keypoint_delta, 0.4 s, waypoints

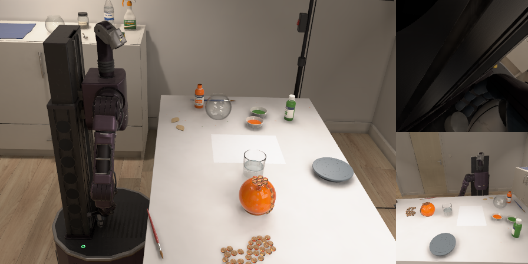R -416 1396 1536, -8 100 -4, -37 0 93, 35, tips 12 15 104, 18 63 105, 4 63 105, -10 64 102, -23 66 92. Camera 1658, 2 50 87, 100 -4 0

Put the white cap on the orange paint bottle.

R500500500496500509504500491t500505500i500494500m500496500r500493500l500494500
